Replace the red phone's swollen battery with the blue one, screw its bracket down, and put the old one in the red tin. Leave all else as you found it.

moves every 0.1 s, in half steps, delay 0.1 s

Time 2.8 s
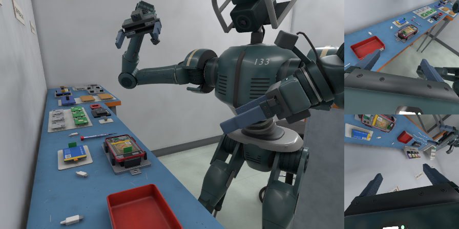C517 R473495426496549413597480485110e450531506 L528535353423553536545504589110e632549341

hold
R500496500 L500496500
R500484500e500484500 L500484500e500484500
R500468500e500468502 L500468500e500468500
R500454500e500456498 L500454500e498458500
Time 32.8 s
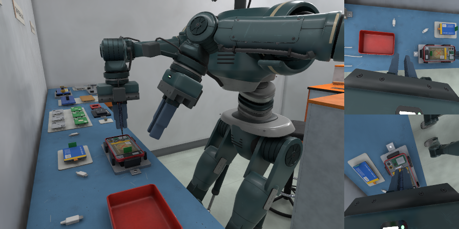C517 R461556406500600500592500540009e451502481 L490542354452587487474500596016e580501322

R500502500500394500500
R500502500500394498500
R500502500500392498500
R500502500500392498500
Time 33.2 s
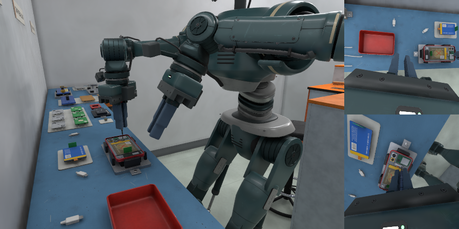C517 R461556406500600500536500593009e451501480 L490542354452587487474500596016e580501322

R500502500500394498500
R500502500500394498500
R500502500498392500500
R500502500498392500500
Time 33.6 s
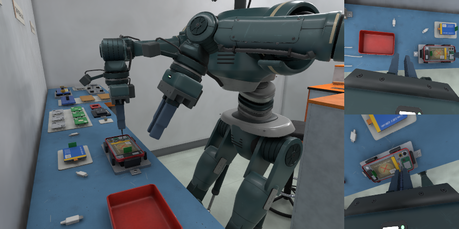C517 R461556406500600500458500591009e451501480 L490542354452587487474500596016e580501322

R500502500500394498500
R500502500500400498500
R500498500500436500500
R500492500500484500500
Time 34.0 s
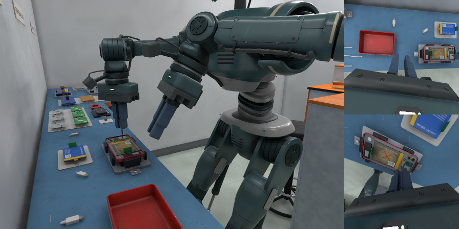C517 R461556406500600500406500535009e451501481 L490542354452587487474500596016e580501322

R500492500500542500500
R500494500500584502500
R500498500500602502500
R500498500500606500500
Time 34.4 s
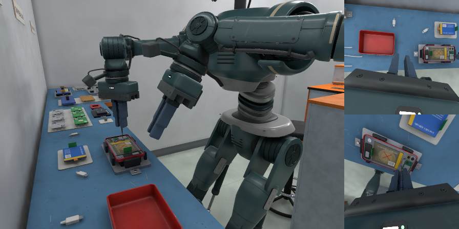C517 R461555406500600500416500555009e451500481 L490542354452587487474500596016e580501322

R500500500500608500500
R498500500500608500500
R500500500500608500500
R500500500502608500500e500494500
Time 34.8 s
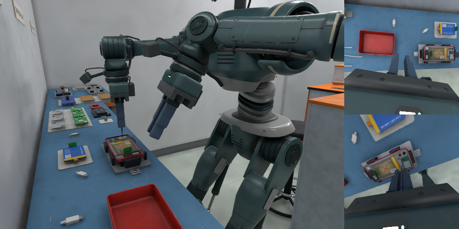C517 R461555406500600500480500598009e451501481 L490542354452587487474500596016e580501322

R500500500502606502500
R500500500500606502500
R500500500500608502500
R500500500500608500500
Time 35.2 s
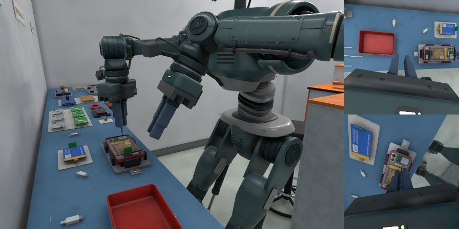C517 R461555406500600500556500583009e451500481 L490542354452587487474500596016e580500322

R500500500500606500500
R500500500500606502500
R500500500500608502500
R502500500500608500500
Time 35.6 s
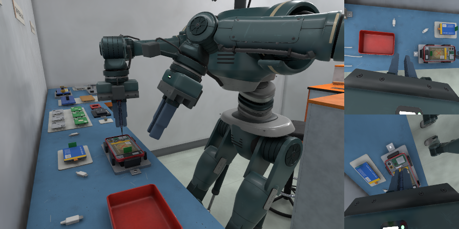C517 R461555406500600500598500517009e451501481 L490542354452587487474500596016e580500322

R500500500502606500500
R500500500502606500500
R500500500500608502500
R500500500500608502500
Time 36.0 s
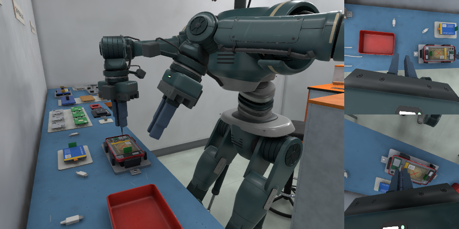C517 R461555406500600500581500442009e451501480 L490542354452587487474500596016e580500322

R500500500500606500500
R500500500500606500500
R500500500502608500500
R500500500502608500500
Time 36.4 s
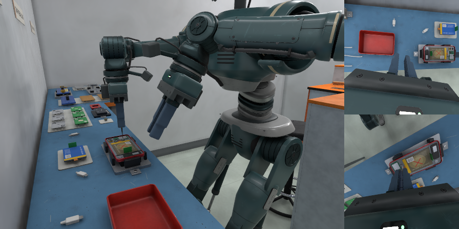C517 R461555406500600500515500401009e451502481 L490542354452587487474500596016e580500322

R500500500500608502500
R500500500500606502500
R500500500500606500500
R500500500502600500500
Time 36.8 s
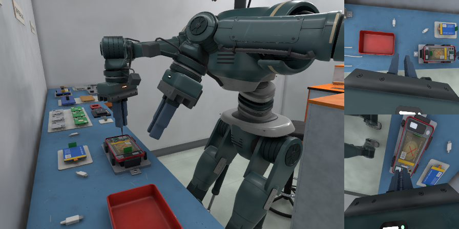C517 R461555406500600500440500420009e451503481 L490542354452587487474500596016e580500322

R500500500502564500500
hold
hold
hold
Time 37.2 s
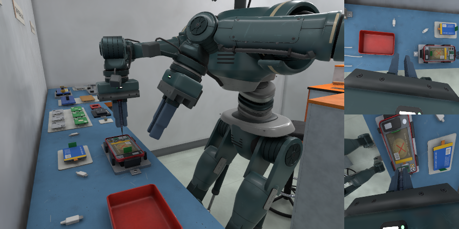C517 R461555406500600500410501457009e451504480 L490542354452587487474500596016e580500322

R500504500
R500506500
R500508500
R500506500500494500500
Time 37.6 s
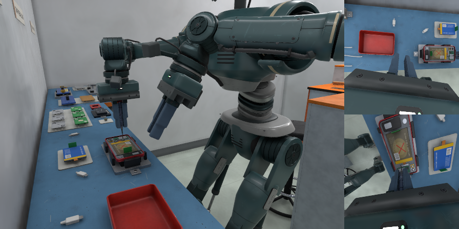C517 R461556406500600500410501457009e451504480 L490542354452587487474500596016e580500322

R500504500500456500500
R500502500498416500500
R500502500498396500500
R500502500500392498500
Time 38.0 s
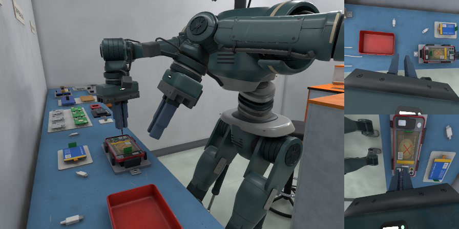C517 R461556406500600500434500425009e451504480 L490542354452587487474500596016e580500322

R500502500500394498500
R500502500500394500500
R500502500498392500500
R500502500500392498500
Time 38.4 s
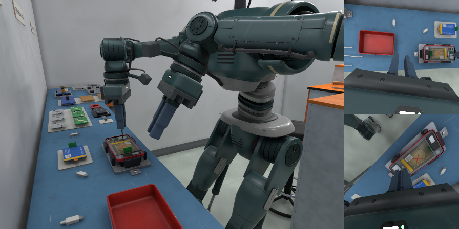C517 R461556406500600500508500400009e451503480 L490542354452587487474500596016e580500322

R500502500500394498500
R500502500500392500500
R500502500498392500500
R500502500500394498500
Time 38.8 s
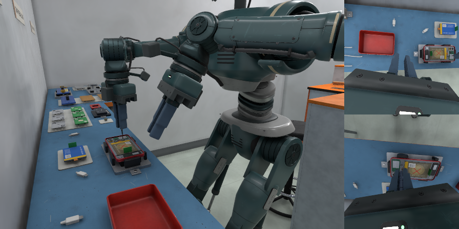C517 R461556406500600500577500437009e451502480 L490542354452587487474500596016e580500322

R500502500500394498500
R500502500500392498500
R500502502498392500500
R500502502498392500500
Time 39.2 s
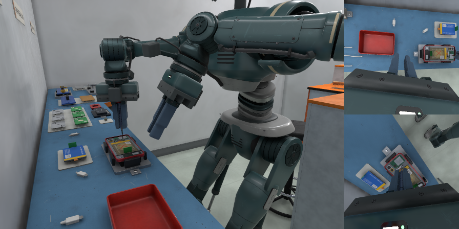C517 R461556406500600500599500511009e451502480 L490542354452587487474500596016e580500322

R500502500500394498500
R500502500502394498500
R500502500500392500500
R500502500500392500500
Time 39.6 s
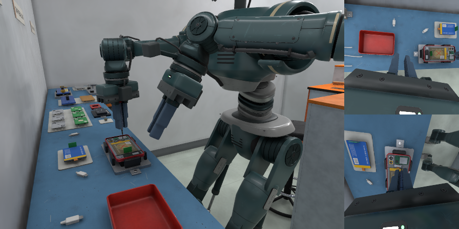C517 R461556406500600500553500585009e451501481 L490542354452587487474500596016e580500322

R500502500500394498500
R498502500500394498500
R498502500500392498500
R500502500500392500500
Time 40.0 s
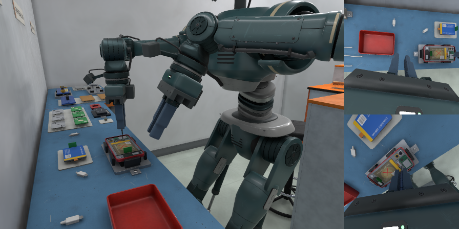C517 R461556406500600500487500599009e451501480 L490542354452587487474500596016e580500322

R500502500500394500500
R500502500500394500500
R500502500500392498500
R500502500500400498500
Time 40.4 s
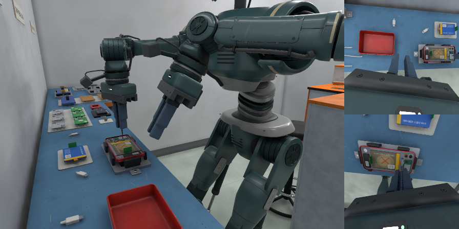C517 R461556406500600500420500560009e451500480 L490542354452587487474500596016e580500322

R500496500500436500500
R500492500500484500500
R500492500500540500500
R500496500500584500500
